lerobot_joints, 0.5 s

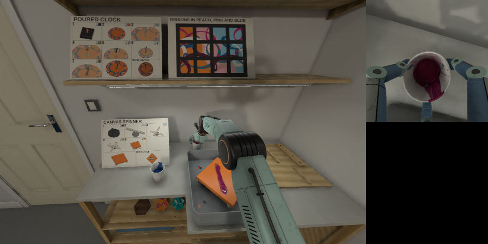R joints 13 42 58 10 45 103, 710 -139 61, 42 -1 -91, -46 -87 -20, 61, tips 0 -37 147, 34 19 146, -33 19 147. Torso joints 154. Base. Camera 69 181 613, 84 -28 -47, -32 -95 0
{"j1.pos": 12.7, "j2.pos": 41.6, "j3.pos": 58.2, "j4.pos": 10.0, "j5.pos": 45.2, "j6.pos": 102.5, "grip.pos": 43, "thumb_x.pos": 0.0, "thumb_y.pos": -37.3, "thumb_z.pos": 146.6, "index_x.pos": 34.0, "index_y.pos": 19.3, "index_z.pos": 146.5, "middle_x.pos": -33.4, "middle_y.pos": 19.0, "middle_z.pos": 146.5, "t1.pos": 153.9, "forward.pos": 0.0, "left.pos": 0.0, "turn_left.pos": 0.0}

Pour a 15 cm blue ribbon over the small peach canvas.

{"j1.pos": 12.8, "j2.pos": 41.6, "j3.pos": 58.2, "j4.pos": 10.0, "j5.pos": 45.2, "j6.pos": 102.5, "grip.pos": 65, "thumb_x.pos": 0.0, "thumb_y.pos": -53.8, "thumb_z.pos": 146.7, "index_x.pos": 46.8, "index_y.pos": 26.9, "index_z.pos": 146.6, "middle_x.pos": -47.0, "middle_y.pos": 27.1, "middle_z.pos": 146.5, "t1.pos": 154.0, "forward.pos": -0.1, "left.pos": -0.1, "turn_left.pos": 0.0}
